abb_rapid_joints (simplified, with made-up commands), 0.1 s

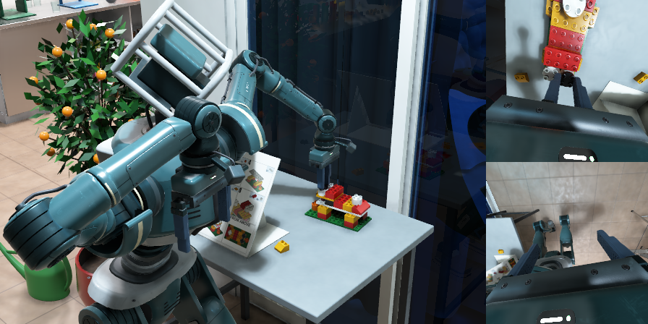R joints 130 54 -84 123 -48 107 -104, 279 -198 436, 0 0 -100, 1 -100 0, 110. L joints 53 125 -98 94 113 -51 -44, 91 662 118, 0 0 -100, -6 -100 0, 24. Torso joints 378. Base. Camera 869 -947 988, -51 76 -41, 84 55 -3
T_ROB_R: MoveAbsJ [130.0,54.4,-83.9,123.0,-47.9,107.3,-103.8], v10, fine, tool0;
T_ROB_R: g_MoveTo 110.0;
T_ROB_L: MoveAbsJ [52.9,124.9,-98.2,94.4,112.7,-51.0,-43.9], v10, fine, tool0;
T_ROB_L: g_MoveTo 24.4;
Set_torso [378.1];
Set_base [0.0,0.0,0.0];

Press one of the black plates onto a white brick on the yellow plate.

T_ROB_R: MoveAbsJ [130.0,54.0,-83.9,122.8,-47.9,107.3,-103.6], v20, fine, tool0;
T_ROB_L: MoveAbsJ [53.4,123.4,-100.1,93.4,112.8,-49.5,-44.1], v80, fine, tool0;
T_ROB_L: g_MoveTo 0.0;
Set_base [-0.2,0.0,0.0];
